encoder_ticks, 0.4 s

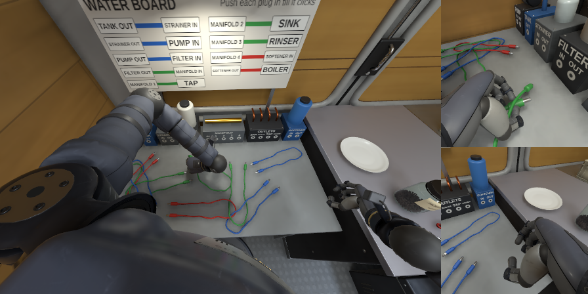R joints 25 82 -56 139 18 -49 110, 420 -241 204, 18 47 -86, 93 -36 0, 14, tips 17 26 107, 17 67 107, 6 44 74, -10 40 66, -22 39 60. L joints 76 31 -132 105 55 -94 -140, 412 300 43, 44 23 -87, 46 -89 0, 3, tips 18 -34 107, 18 -59 108, 7 -45 63, -10 -43 56, -22 -42 51. Torso joints 801. Base. Head 25 54. Camera 116 30 702, 53 25 -81, 42 -91 0
2336,2978,1407,3625,2254,1493,3305,14,17,26,107,17,67,107,6,44,74,-10,40,66,-22,39,60,2917,2399,544,3242,2677,977,452,3,18,-34,107,18,-59,108,7,-45,63,-10,-43,56,-22,-42,51,801,0,0,2048,2331,2666

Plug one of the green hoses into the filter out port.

2337,2978,1407,3626,2256,1492,3304,14,17,26,106,17,67,108,6,44,75,-10,40,66,-21,39,60,2851,2393,572,3182,2636,987,437,0,19,-47,99,21,-46,100,7,-44,64,-10,-43,56,-21,-41,51,800,0,0,2048,2329,2666
